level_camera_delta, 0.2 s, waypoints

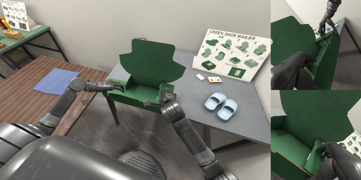R 150 535 340, 1 97 26, 23 -25 94, 85, tips 15 0 125, 20 99 125, 4 101 124, -13 91 121, -27 92 108. L -122 543 391, 36 93 13, -87 38 -31, 85, tips 15 3 124, 21 -97 125, 4 -97 125, -12 -97 122, -27 -94 107. Base. Head 20 51. Camera 625, 0 79 62, 100 1 0

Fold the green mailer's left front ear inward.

R500514499495500500485t500515501i500490502m500490501r500500500l500502499 L500501501500500500499t500499500i500500500m500499500r500500500l499497499 B500500500 E501499
